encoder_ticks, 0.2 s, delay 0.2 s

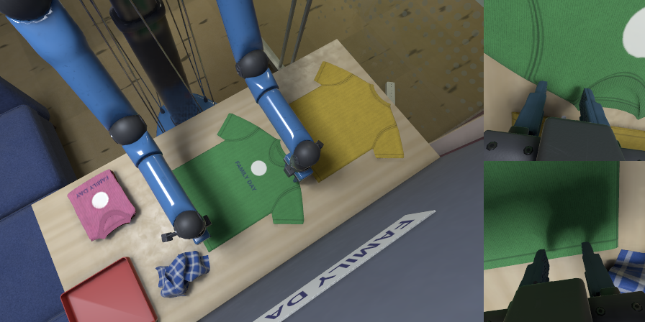R joints -3 27 64 0 -91 -87, 596 -189 43, 0 0 -100, 100 0 0, 45. L joints -2 27 64 0 -91 -87, 597 194 42, 0 0 -100, -100 0 0, 45. Torso joints 736. Base. Camera 708 -89 993, -25 15 -96, 52 85 0
2013,2357,2781,2045,1008,1058,45,2020,2358,2776,2046,1009,1056,45,736,0,0,2048

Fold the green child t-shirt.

2013,2360,2750,2045,1035,1058,45,2020,2358,2752,2049,1037,1050,45,736,0,0,2048
